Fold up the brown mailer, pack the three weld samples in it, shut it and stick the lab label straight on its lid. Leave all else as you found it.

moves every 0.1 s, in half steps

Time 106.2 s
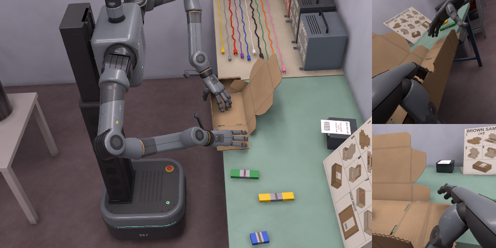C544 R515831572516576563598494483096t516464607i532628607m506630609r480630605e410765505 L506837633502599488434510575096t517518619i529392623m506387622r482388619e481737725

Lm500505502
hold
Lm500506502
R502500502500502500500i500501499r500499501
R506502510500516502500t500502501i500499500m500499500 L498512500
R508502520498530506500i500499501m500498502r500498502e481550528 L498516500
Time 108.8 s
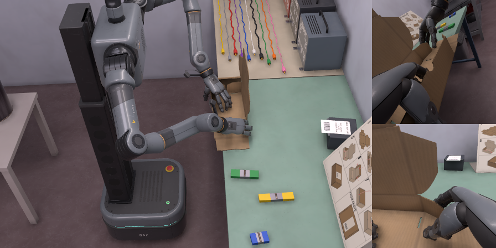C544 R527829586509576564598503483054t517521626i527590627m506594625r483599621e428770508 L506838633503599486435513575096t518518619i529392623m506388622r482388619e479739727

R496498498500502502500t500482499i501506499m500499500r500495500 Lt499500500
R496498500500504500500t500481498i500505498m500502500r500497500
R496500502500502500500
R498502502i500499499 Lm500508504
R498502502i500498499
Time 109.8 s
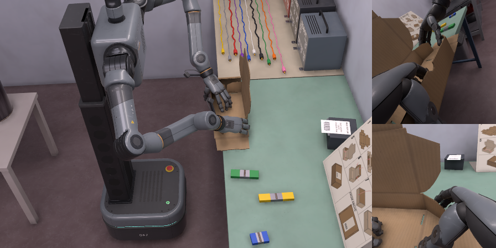C544 R525828588508577564598504482077t517501624i528597624m506592625r483592621e427770508 L506838633504599486435513575096t517518619i529392623m506388623r482388619e479739727

R500500508500496500500t500504500m500496500r500496500 Lt500499499m500507502
R500500510500492500500t500512501i499488502m500497500r500496500
R500502512502492500500t501526499i498480501m500494500
R502502512502492502500t502532497i498477500m500493499 Lt499500500
R500502512500492502500t501518498i499487499m500496499r500499500
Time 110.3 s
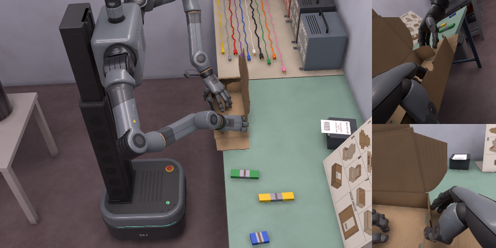C544 R524828591504576564599504488036t518529623i526578625m506584624r484588621e429769508 L506838633504599486435513575096t517517619i529392623m506388622r482388619e479739727

R502500510500492500500t499480500i501508499m500504500r500502500
R502502508i501515499
Ri502516499 Lt500501501
Ri501510499
hold
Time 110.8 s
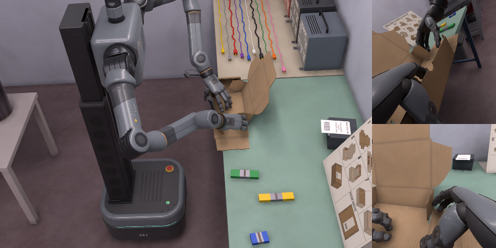C544 R524828592503576565599504491071t517505624i528595624m506589624r484590621e431768508 L506838633504599486435513575096t517519619i529392623m506388622r482388619e479739727

Ri500501500 Lt500499500
Ri500499500
R504504500i500497501
Ri500496501
Ri499495501
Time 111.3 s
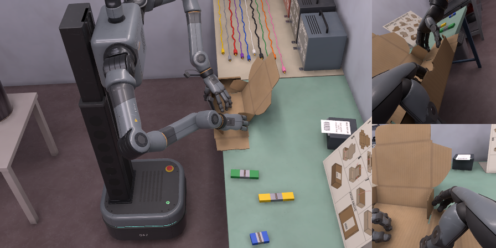C544 R524828592503576565599504491072t517504624i528595624m506589624r484590621e431768508 L506838633503599486435513575096t517518619i529392623m506388622r482388619e479739727

R504502500i499495501
Ri499495500
Ri500495500
hold
R504502500498490502500t500504500i500496500m500497500r500496500
R510502496496476502500t500507500i500496500m500498500
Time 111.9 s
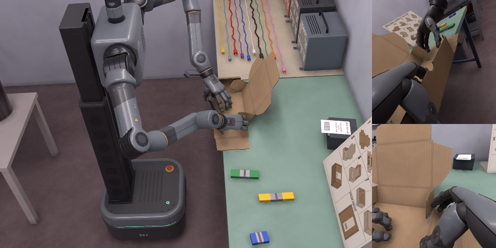C544 R524828592501577564600505494068t517504624i527588625m506589624r484589621e433767507 L506838633503599486435513575096t517518619i529392623m506388622r482388619e479739727

R514500490496466502500t501517499i499491500m500495499 Lm500508503
R514500488494462504500t501525497i499486499m500492499r500499500
R514500486494468504500t500496500i500501500m500499500
R512498490496476502500i501507501e564420511
R508500494496480502500i501511501e560424519
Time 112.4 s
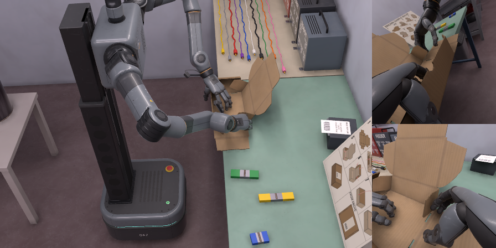C544 R526828590482579559598507521046t517519623i527580624m506583624r484586621e452743506 L506838633503599486435513575096t517518619i529392623m506388622r482388619e479739727

R512502490494484502500i501507500e550446521
R514502488494484500500t500496500i501506499m500502500r500502500e522486511 Lt500500499
R506502494496476502500t500492500i501511499m500508500r499507500
R504498494496470500500t500487500i502517498m500513500r499512500
R502498492496472498500t500488500i502518498m500513500r499511500
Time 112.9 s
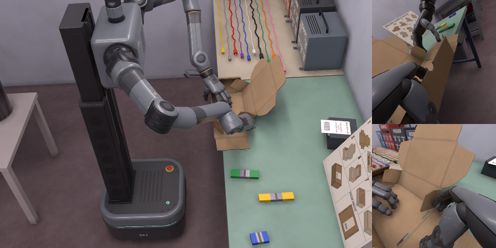C544 R527828587470581550591508541077t517501624i528596624m506593624r483593621e458740509 L506838633504599486435513575096t517518618i529392623m506388622r482388619e479739727

R502500492496476496500t500492500i501514497r499508500
R502502490496478496500 Lt500500501
R500502492496480496500t500496499i500505498m500504500r500505500
R498504492498486496500t500492497i501510496m500509499r499509499
R496504494t500489495i501513493m500511497r499511497
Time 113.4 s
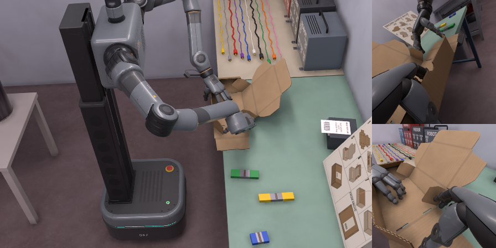C544 R526828584465584541582506557096t516490623i529610622m506604624r482604621e458743509 L506838633503599486435513575096t517518619i529392623m506388622r482388619e479739727

R496504496502502500500i501511493 Lt500499500
R494504500504508502500
R494504500504512502500
R492504500504512502500i500504496
R492506500504512502500
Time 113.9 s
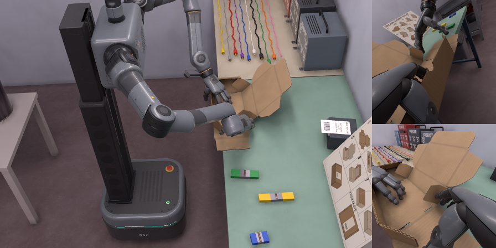C544 R524828584468583546586505551096t516481619i530618618m506612621r481612618e455742508 L506838633503599486435513575096t517517619i529392622m506388622r482388619e479739727

R492506502504514502500t501504502i499491504m500496502r500496502
R494506502504516502500t501504503i499492505m500496503r500495503
R496504504504516502500i499488507m500496503
R496502506504516502500t500504502i499492504m500496502r500497501 Lt500501500
R502504502502518500500t500506502m500498500
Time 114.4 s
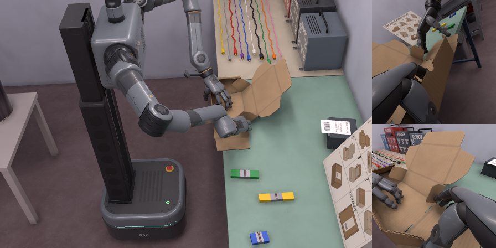C544 R522829585474580554592504538096t517485621i529608623m506608625r482607621e453739506 L506838633503599486435513575096t517517619i529392622m506388622r482388619e479739727

R504506500500518500500t500513504i499493503m500496501e512474502
R498500512506514502500t500520504i499490503m500494501r500495500
R492498520508512502500t500532504i499482504m500489501r501494500
R496500512504514500500t501541500i498476503m500484500r501491500
R500502502502518500500t501529499i499483502m500489500 Lt499500500
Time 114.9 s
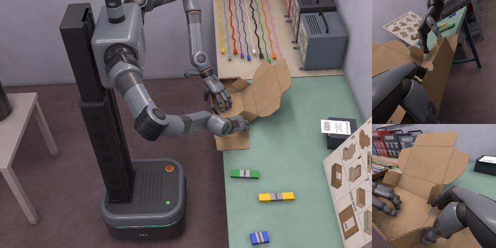C544 R521829588481579559597504525057t517518627i527588628m506595626r483600621e448744505 L506838633503599486436513575096t517518619i529391622m506388622r482388619e479739727

R504500502504514500500t501518497i499489499m500492499r501494500
R506502504502510500500t502521489i498475492m500474496r501492500 Lt499499500
R508502504502508500500t501512492i499482493m500478497r501488500
R506502504502506500500t500478501i502514499m500503500r500503500
R506502502500506500500t499460506i503530503m500523502
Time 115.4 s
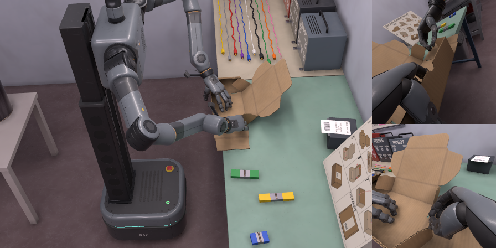C544 R523828589488578562599503516008t518543619i525564623m506572623r484588621e441753504 L506838633503599486435513575096t517517619i529391622m506388622r482388619e479739727

R504504504500506502500t499459506i503529503m500522502
R500506508502506502500t500473501i501514500m500512500r500502500 Lm500508503
R500506510502506502500t501486499i500504499m500502499r500498500e488522504
R500506512500510500500t502491499i500502499r500499500e482530506
R504504506500514500500t500499499i500499499m500497500r500495500e474538509 Lt500501500
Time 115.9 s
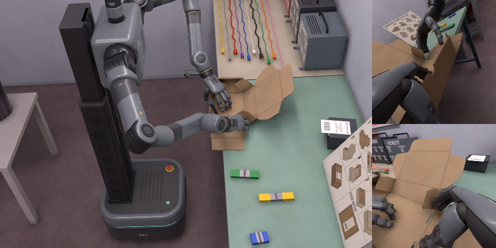C544 R523828590491577563600504509073t517503624i528592625m506593624r483595621e438758505 L506838633503599486436513576096t517517619i529391622m506388622r482388619e479739727

R504502506502516500500t500506500i500498500
R506502506502518500500t501522500i499490501m500494500
R506502508500518502500t502533496i499483500m500490499
R504502508500516502500t500494499i500502499m500501500
R504502504500510500500i501509499m500504500
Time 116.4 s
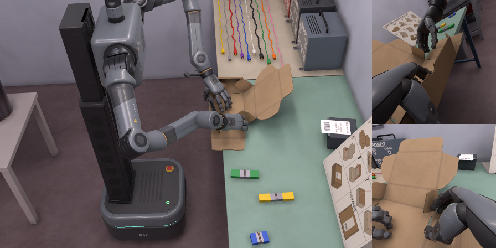C544 R524828592501577564600505493040t518525623i526579625m506585624r483591621e430770509 L506838633503599486436513576096t517518619i529391622m506388622r482388619e479739727

Ri501514499 Lt501499500
Ri501509499
hold
R504502502t500500501i500502499m500499500r500499500
R504500518496510502500t500501500
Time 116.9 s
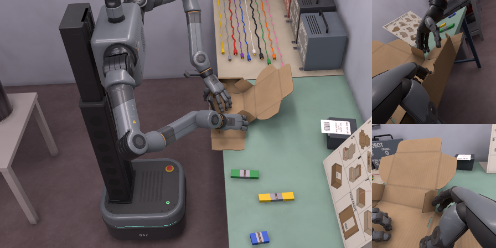C544 R524828592502577564600504491072t517503623i528593624m506591624r483591621e429771509 L506838633503599486436513576096t518517619i529391622m506388622r482388619e479739727

R505498538488524506500t500501500i500499500
R507498550482526506500i500498501e513562548 Lt499501500
R511498550480520504500
R515498548482516502500i500497501
R517500542488512502500
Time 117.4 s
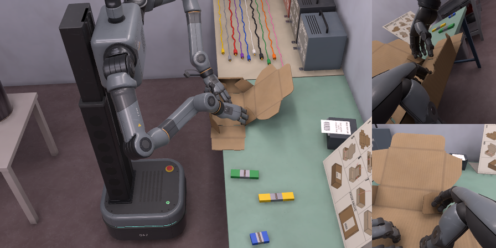C544 R526827603511585551596505471069t517504623i528591625m506590624r484590621e433785521 L506838633503599486436513576096t517518619i529391622m506388622r482388619e479739727

R508504510498502502500i500498500
R495504466508490500500
R489504438514482498500 Lt499499500
R494502428518482498500t500502500i500499500m500499500r500499500
R502498424518490500500t500507500i499494500m500493500r501493500
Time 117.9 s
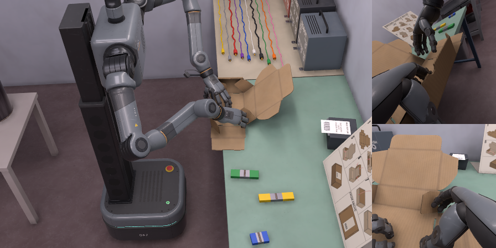C544 R525828595507581558598506480068t517504623i527588625m506590624r484590621e429778514 L506838633503599486436513576096t517518619i529391622m506388622r482388619e479739727

R508494420516500502500t500513500i499488500m500488500r501488500e479436454
R514490414510508504500t500512500i499488500m500488500r501488500e485436460
R516486406504516508500t500511500i499488500m500488500r501488500e489436464
R488490424502514510500t500509500i499488500m500488500r501488500e473448473
R445500457502508506500t500509500i499488500m500488500r501488500e444462481
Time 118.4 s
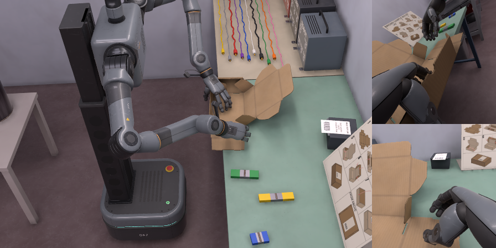C544 R527824574508577564596511474039t517519624i526574625m506574625r485575621e423762504 L506838633503599486436513576096t516517619i529391622m506388622r482388619e479739727

R416506484500504502500t500509500i499494500m500490500r501493500 Lt500500501
R406508498t500509500i499495500m500495500r500495500
R422510506t500503499i500495499m500498499r500496500
R448510511t500499500i500498500m500499500r500499500
R464508515t500502500i500499500m500499500r500498500
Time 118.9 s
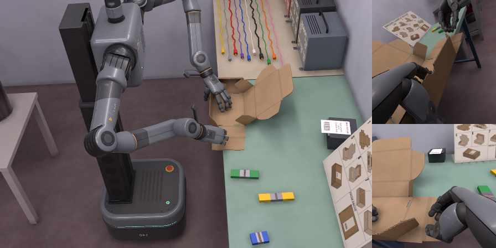C544 R504826572509576564595513471017t517529623i525562624m506563624r486563621e404758503 L506838633503599486436513576096t516518620i529391622m506388622r482388619e479739727

R470508515t501511497i500494498m500497499 Lt501500499
R470508515t500500501i500499500m500499500r500499500
R468508515t500502500i500499500
R478506509t499496501i500504501m500501501
Rt500499500
